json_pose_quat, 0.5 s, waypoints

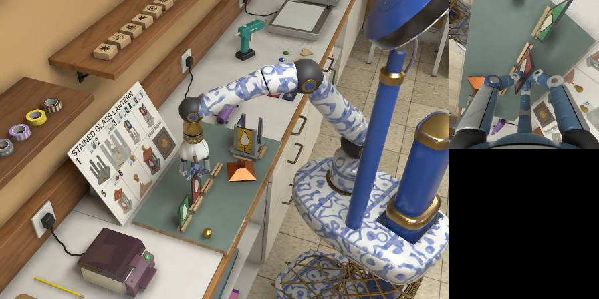R 358 428 155, 0 0 -100, 91 40 0, 0, tips 0 -7 146, 6 6 144, -3 6 145. Base. Camera -512 1144 1230, 54 -53 -65, -69 -72 0
{"arm": {"position": [0.358, 0.428, 0.155], "rotation": [0.002, -0.546, -0.838, 0.000], "gripper": 0.000, "thumb": [0.000, -0.007, 0.146], "index": [0.006, 0.006, 0.144], "middle": [-0.003, 0.006, 0.145]}, "base": [0.000, 0.000, 0.000]}

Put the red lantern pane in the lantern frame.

{"arm": {"position": [0.374, 0.324, 0.221], "rotation": [0.006, -0.546, -0.838, -0.003], "gripper": 0.050, "thumb": [0.000, 0.027, 0.117], "index": [-0.030, -0.017, 0.103], "middle": [0.033, -0.020, 0.100]}}
